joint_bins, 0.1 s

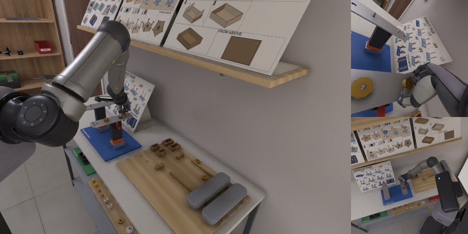R joints 132 18 15 105 57 17 -74, 557 -138 172, 1 0 -100, 100 4 1, 18, tips 14 18 91, 14 61 92, 5 37 61, -8 34 55. Torso joints 820. Base. Camera -292 -486 655, 88 9 -47, 13 -99 5

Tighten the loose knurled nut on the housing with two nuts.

123 130 124 112 108 91 112 56 128 128 128 128 128 128 128 128 128 128 128 128 128 128 128 128
